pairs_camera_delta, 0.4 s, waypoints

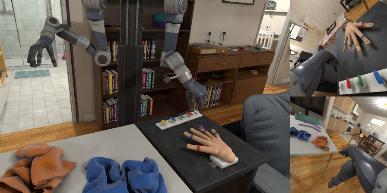R -458 -150 945, 16 98 9, -23 12 -97, 96, tips 15 -12 123, 21 106 124, 4 106 125, -13 107 122, -28 104 102. L 236 52 947, 15 84 53, -72 -27 64, 12, tips 15 -28 125, 15 -66 126, 7 -43 74, -10 -40 66, -21 -39 59. Base. Camera 510, 6 -91 -41

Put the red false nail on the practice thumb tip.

R: position x=+0 y=+0 z=+0 | L: position x=-7 y=-14 z=+29 rotation rx=+2.9 ry=-40.2 rz=-17.8 grip=-1 thumb thumb_x=+0 thumb_y=+0 thumb_z=+0 index index_x=+0 index_y=+0 index_z=+0 middle middle_x=-1 middle_y=+0 middle_z=+0 ring ring_x=+0 ring_y=+0 ring_z=+0 little little_x=-1 little_y=+0 little_z=-1 | base forward=+0 left=+0 turn_left=+0.0
